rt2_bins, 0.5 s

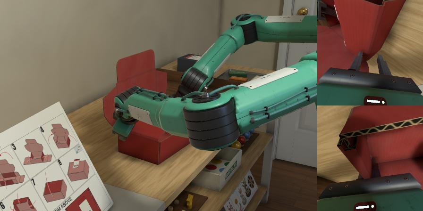R 627 14 25, 46 -6 -89, 14 99 0, 10. L 664 256 90, 40 -58 -71, 11 80 -59, 42. Base. Camera 19 1403 664, 40 -85 -35, -90 -43 2

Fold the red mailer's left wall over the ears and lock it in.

0 128 128 128 128 128 128 234 126 113 117 183 121 126 158 128 128 128
